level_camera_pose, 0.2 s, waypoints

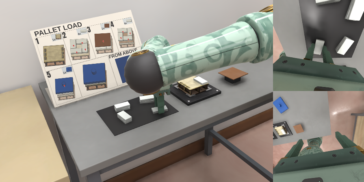R 506 193 1121, 0 100 0, 88 0 47, 110. L 31 522 826, 0 100 0, -22 0 98, 27. Camera 539, -4 48 88, 100 9 0
R626548530500600500588500547110 L508631456500600500478500598027

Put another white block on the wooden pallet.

R626549530 L508630456500600499477501597020
